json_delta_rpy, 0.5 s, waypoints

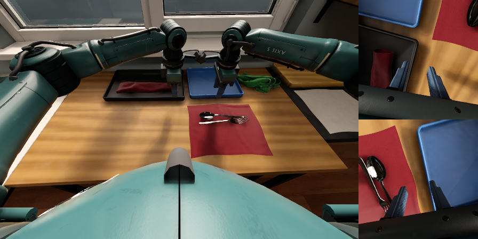R 539 -158 76, 12 -1 -99, 99 3 12, 46. L 536 19 78, 11 0 -99, -99 -4 -11, 38. Base. Head 0 52. Camera 105 0 429, 62 0 -78, 0 -100 0

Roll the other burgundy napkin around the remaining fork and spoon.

{"right": {"position": {"x": -23.4, "y": -108.3, "z": -18.1}, "rotation": {"roll": -0.2, "pitch": 7.3, "yaw": 0.1}}, "left": {"position": {"x": -25.5, "y": -104.6, "z": -16.8}, "rotation": {"roll": -0.2, "pitch": 6.2, "yaw": -0.2}}, "base": {"forward": -0.1, "left": 0.0, "turn_left": 0.0}, "head": {"pan": 0.0, "tilt": -0.1}}
